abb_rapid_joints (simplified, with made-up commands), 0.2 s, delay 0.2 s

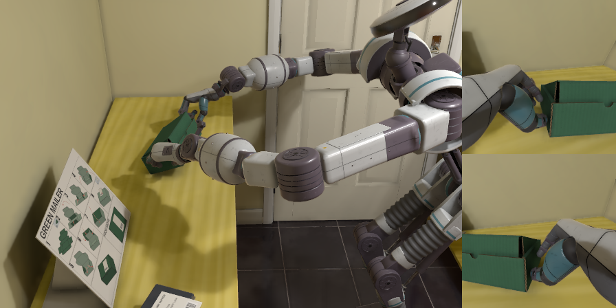R joints 63 65 -36 104 52 -39 69, 811 -376 889, 32 53 -78, 92 -38 12, 16, tips 21 33 154, 23 83 155, 9 54 93. L joints 116 27 -102 84 54 -23 86, 892 -109 884, 2 -62 -78, -99 12 -12, 30, tips 21 -33 153, 30 -83 154, 6 -83 155. Torso joints 392. Base. Camera 765 1513 1902, -5 -85 -52, -100 7 -1
T_ROB_R: MoveAbsJ [62.5,65.5,-36.2,103.9,51.6,-39.0,68.7], v10, fine, tool0;
T_ROB_R: g_MoveTo 15.6;
T_ROB_R: Set_thumb [21.4,32.5,153.5];
T_ROB_R: Set_index [23.0,83.0,154.6];
T_ROB_R: Set_middle [8.9,54.0,93.2];
T_ROB_L: MoveAbsJ [115.6,27.3,-102.3,84.2,54.3,-23.2,86.1], v10, fine, tool0;
T_ROB_L: g_MoveTo 30.3;
T_ROB_L: Set_thumb [21.3,-32.6,152.9];
T_ROB_L: Set_index [29.6,-83.5,154.4];
T_ROB_L: Set_middle [5.9,-83.0,154.6];
Set_torso [392.0];
Set_base [0.0,0.0,0.0];

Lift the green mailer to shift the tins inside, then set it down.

T_ROB_R: MoveAbsJ [68.4,63.9,-38.7,100.8,58.9,-45.8,66.3], v150, fine, tool0;
T_ROB_R: g_MoveTo 16.3;
T_ROB_R: Set_thumb [34.6,31.7,153.9];
T_ROB_R: Set_index [22.3,82.9,154.4];
T_ROB_R: Set_middle [8.8,54.0,93.3];
T_ROB_L: MoveAbsJ [120.7,23.9,-107.3,80.3,71.2,-24.2,78.4], v150, fine, tool0;
T_ROB_L: g_MoveTo 33.6;
T_ROB_L: Set_thumb [34.1,-28.8,153.8];
T_ROB_L: Set_middle [5.9,-83.1,154.6];
Set_base [0.1,0.1,0.0];
